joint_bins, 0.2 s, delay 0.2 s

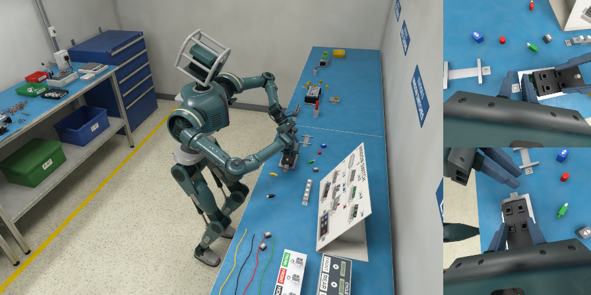R joints 68 14 -76 83 -91 64 -36, 461 107 65, -8 61 -79, 99 12 0, 41. L joints 65 67 -84 130 -146 59 64, 462 214 68, 65 -16 -74, -23 -97 1, 19. Torso joints 395. Base. Camera 822 -1228 1101, -41 70 -59, 89 46 -6

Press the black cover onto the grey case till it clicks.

128 123 127 124 126 126 130 66 128 128 128 128 128 128 128 43 128 128 128 128
